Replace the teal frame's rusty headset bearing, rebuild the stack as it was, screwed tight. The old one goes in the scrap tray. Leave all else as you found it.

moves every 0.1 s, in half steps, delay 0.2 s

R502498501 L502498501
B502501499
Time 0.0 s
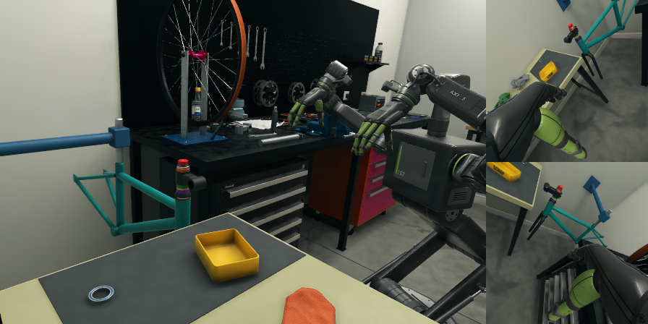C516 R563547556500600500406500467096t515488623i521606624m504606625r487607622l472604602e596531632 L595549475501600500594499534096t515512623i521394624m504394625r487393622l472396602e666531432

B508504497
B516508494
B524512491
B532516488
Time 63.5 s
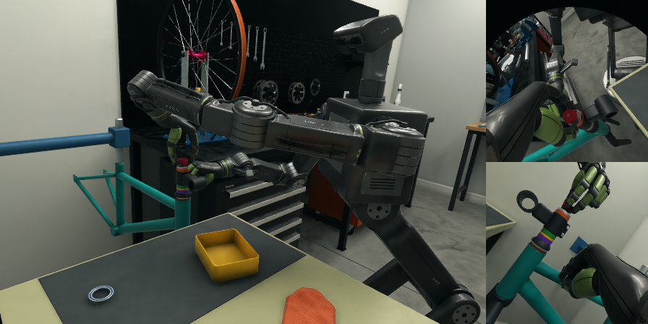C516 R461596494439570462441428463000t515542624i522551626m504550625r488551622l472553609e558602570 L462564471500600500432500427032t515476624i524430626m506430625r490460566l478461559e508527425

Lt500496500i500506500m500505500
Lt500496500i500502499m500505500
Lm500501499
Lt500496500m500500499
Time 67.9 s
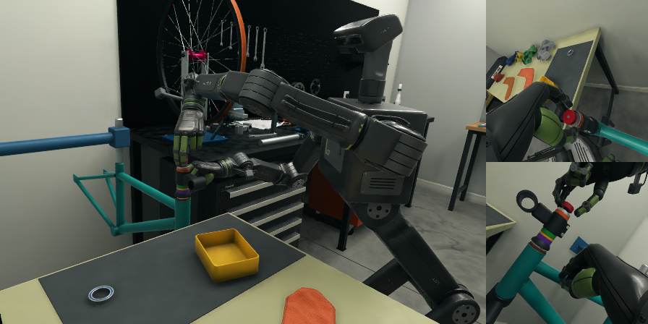C516 R461596495439570462441428463000t515542624i522551626m504550625r488551622l472553609e558602570 L462564472500600500500500600044t515483624i524424626m506423625r490459559l478460554e513512441

Ri500498499 Lr500500502l500500502
L502498498500510500500r500500502
L502498498500530500500r500500502e494498471
L503498496500554500500r500500502l501500501e490500446
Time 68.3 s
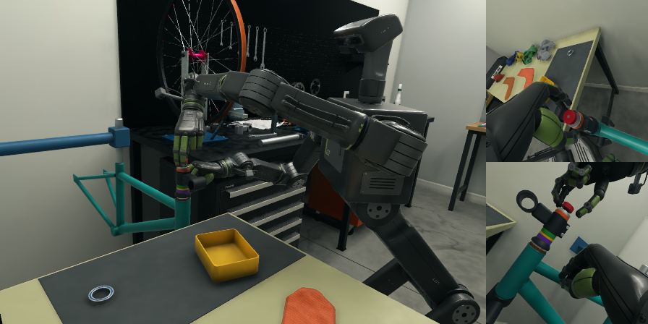C516 R461596495439570462441428463000t515542624i522552625m504550625r488551622l472553609e558602570 L462564472500600500503500600045t515484624i524423626m506423625r490460563l478460558e513511440

L503498496500574500500r500500502l501500501
L502496498500580500500e502476432
L504496499500576500500l500501501
L502504498500558500500
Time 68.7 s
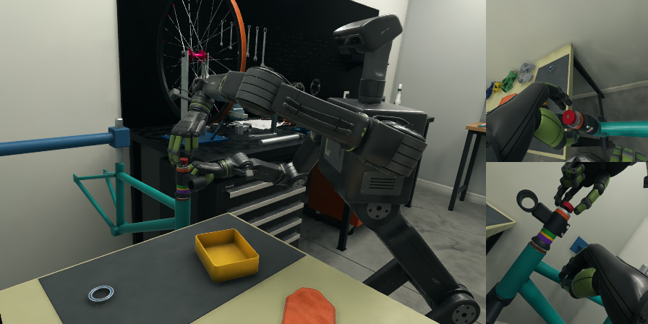C516 R461596494439570462441428463000t515542624i522552625m504550625r488551622l472553609e558602570 L462564472500600500550500587045t515484624i524423626m506423625r490460566l479460559e512509427

Ri499497499 L502514498500528500500
L501522496
L500526498
L500520498e500502502
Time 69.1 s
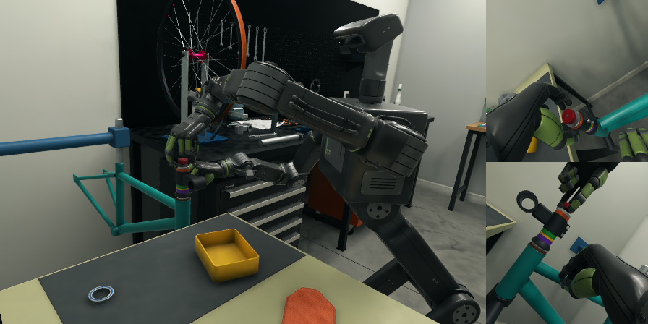C516 R461596494439570462441428463000t515542624i521552625m504550625r488551622l472553609e558602570 L462567472500600499571500571045t515484624i524423626m506423625r490460566l479461560e512509420

Le502498502
hold
hold
hold
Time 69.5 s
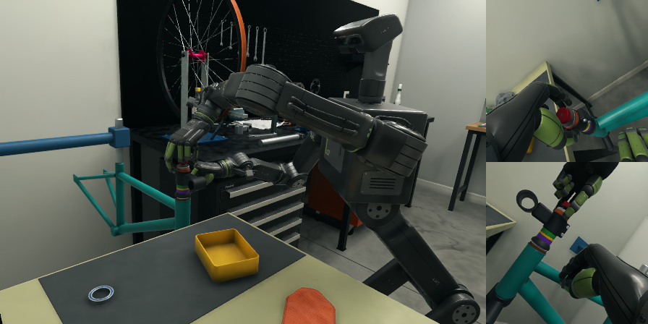C516 R461596495439570462441428463000t515542624i521552625m504550625r488551622l472553609e558602570 L462570472500600500571500571045t515484624i524423626m506423625r490460566l479461560e512509421

hold
Lt500496501i500505500m500505500
Lt500488501i500513500m500512500
Li500513500m500512500
Li500506500m500510500
Lt500496498m500501499
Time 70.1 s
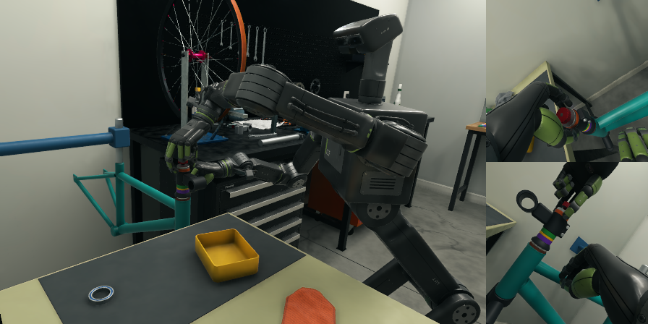C516 R461596495439570462441428463000t515542624i521552625m504550625r488551622l472553609e558602570 L462570472500600500570500571032t515478625i524431626m506431625r490460566l479461560e512509421

Lt501491497i499503498m500502498r500500499l500500499
Lt501487496i499506498m500504497r500500497l501500497
hold
L503494496t501489498r500500497l501499497
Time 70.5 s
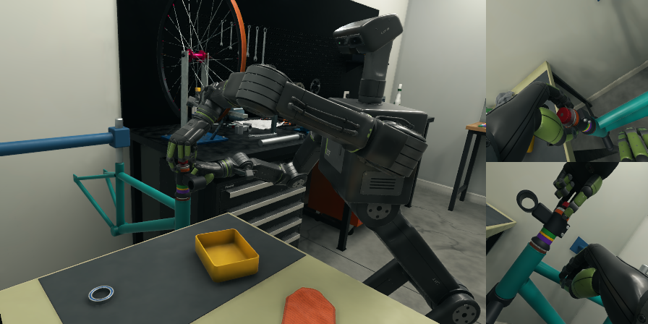C516 R461596495439570462441428463000t515542624i521552625m504550625r488551622l472553609e558602570 L462570472500600500570500571030t515477624i524433625m506432625r490460565l478461559e512509421

L503490496r500500497l501499497
L502488498m500505499
L502488498i499505499r500500497l500500498
L502492498r500500497l500500498
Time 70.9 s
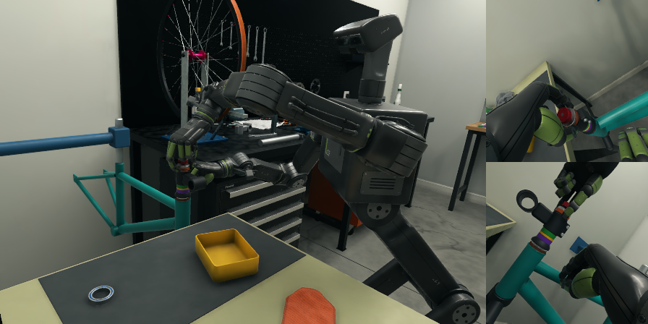C516 R461596495439570462441428463000t515542624i521552625m504550625r488551622l472553609e558602570 L462569471500600499570500571029t515477624i524433625m506432625r490460561l479460555e512509420

hold
hold
L502488498t500489498r499499498l500499499
L503476496
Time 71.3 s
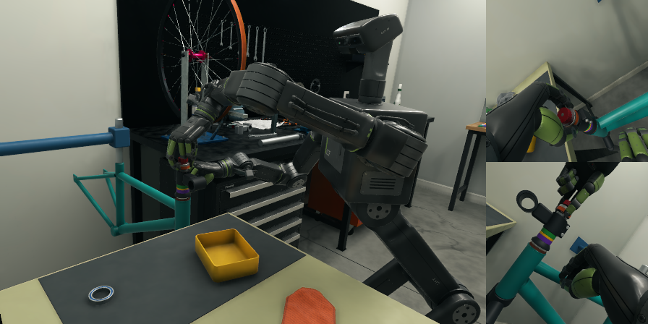C516 R461596495439570462441428463000t515542624i521552625m504550625r488551622l472553609e558602570 L462568471500600500570500571029t515477624i524433626m506432625r491460558l479460553e512508420

L504466488
L505464477r500499499l500499499
L507476452
L508492426
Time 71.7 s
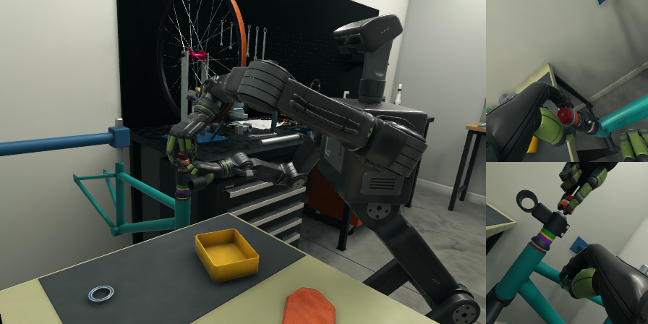C516 R461596495439570462441428463000t515542624i521552625m504550625r488551622l472553609e558602570 L462563470500600499570500571029t515476624i524433625m506432625r490459557l479459552e513506418

L509504406r500498499e516496415
L511506394e523498406
L513508393e530502405
L514508391e536506406
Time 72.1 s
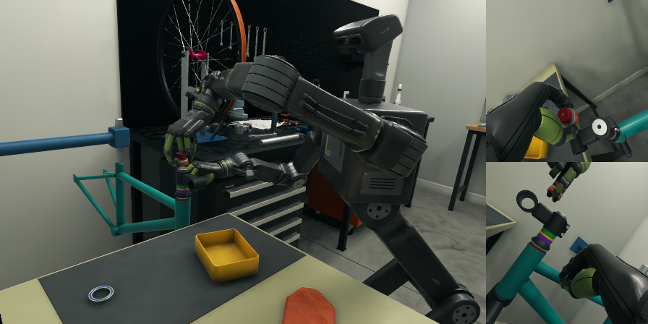C516 R461596494439570462441428463000t515542624i521552625m504550625r488551622l472553609e558602570 L464562454500600500570500571029t515476624i524433625m506432625r490457556l478458551e517505401

L511508393e541508409
L513512395e545512413
L512526405
L510544419
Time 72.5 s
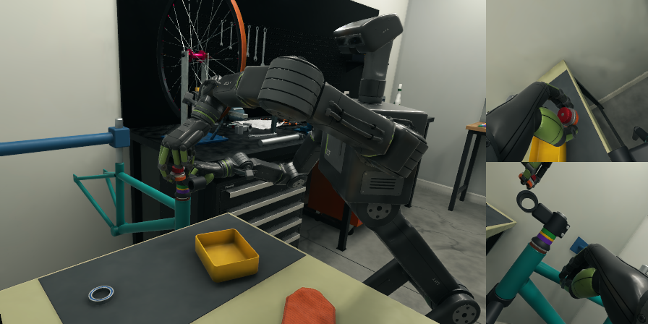C516 R461596494439570462441428463000t515542624i521552625m504550625r488551622l472553609e558602570 L466564431500600500571500571029t515476624i524433625m506432625r490457556l478458551e525506381

L506570444
L502590470
L502596488e488540496
L500588498t502490498m499506498e485536504
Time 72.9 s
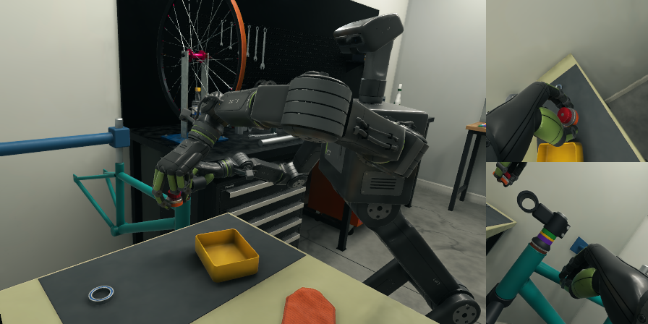C516 R461596494439570462441428463000t515542624i521552625m504550625r488551622l472553609e558602570 L468577415500600500570500571029t515476624i524433625m506432625r490457556l478458551e529515372

L502566502e487530504
L502548500e489526505
L502528500e493514503
L502518500
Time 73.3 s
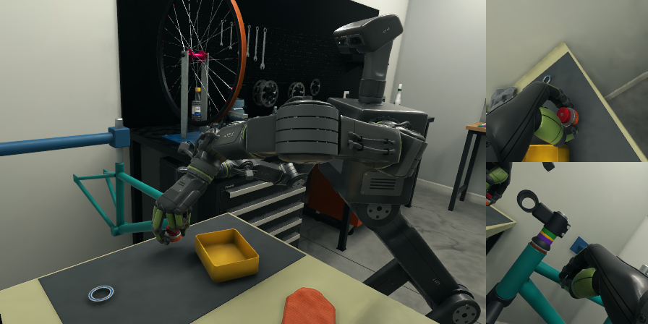C516 R461596494439570462441428463000t515542624i521552625m504550625r488551622l472553609e558602570 L468594415500600500571500571029t515477624i524433626m506432625r490457556l478458551e527521372

hold
L502500500
hold
hold
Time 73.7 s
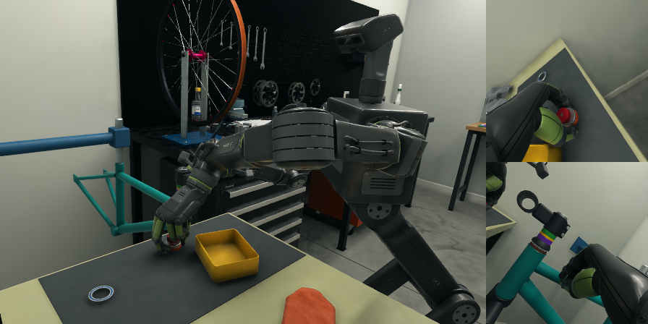C516 R461596494439570462441428463000t515542624i521552625m504550625r488551622l472553609e558602570 L468597415500600500570500571029t515477624i524433625m506432625r490457556l478458551e526523373

hold
hold
hold
Lt500493499i499504499m500504499
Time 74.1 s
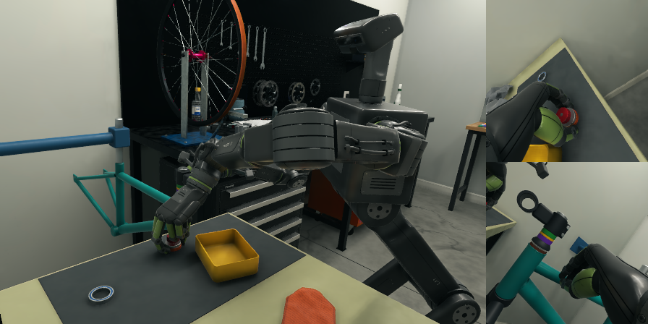C516 R461596494439570462441428463000t515542624i521552625m504550625r488551622l472553609e558602570 L468597415500600500570500571029t515477624i524433625m506432625r490457556l478458551e526523373

Lt500498500i500501500m500501500
Lt500501500i500499500m500499500
Lt500504500i500497500m500497500
Lt500506500i500494500m500494500
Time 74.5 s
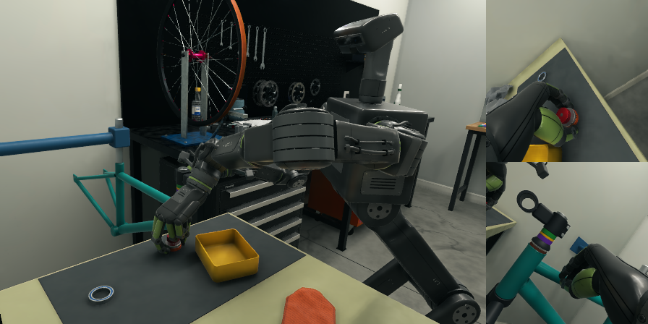C516 R461596494439570462441428463000t515542624i521552625m504550625r488551622l472553609e558602570 L468597415500600500570500571030t515477624i524432626m506432626r490457556l478458551e526523373

Lt500509500i500490500m500491500r500501502l501502503
Lt500509500m501491500r500502506l501502506
Lt500508500m501493499r500502504l500501504
L502500500t500506500i499497499r500502506l500501502
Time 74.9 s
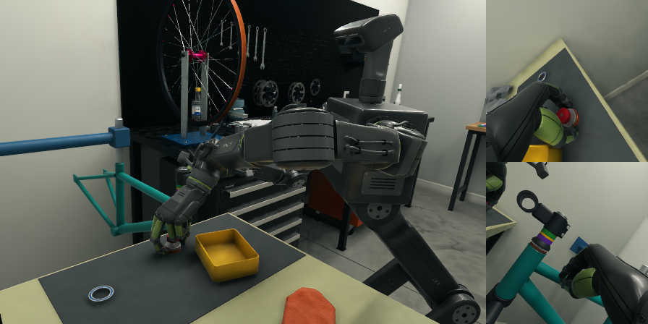C516 R461596494439570462441428463000t515542624i521552625m504550625r488551622l472553609e558602570 L468597414500600500570500571042t515482624i524425626m506425625r490458557l479460552e526523373

Lt500504500m500499500r500501505l500500502
Lt500501501i500499500m500499501l501501504
Lt500494500i500503500m500502500l501500503
Lt500489499i500506500m500504499r500499498l500500499
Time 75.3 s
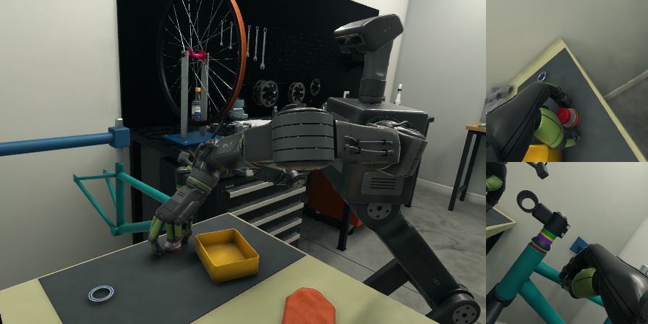C516 R461596494439570462441428463000t515542624i521552625m504550625r488551622l472553609e558602570 L468597414500600500570500571051t515486624i523420625m506420625r490460564l478461557e526523373

Lt501488498i500506499m500505499r500500497l501500497
L500498500500500502500t501489499i500505500r500500497l501500497
Rt500501499 L500488498t500504501i500498501m500500501r500500502l500500502
L502476500r500500502
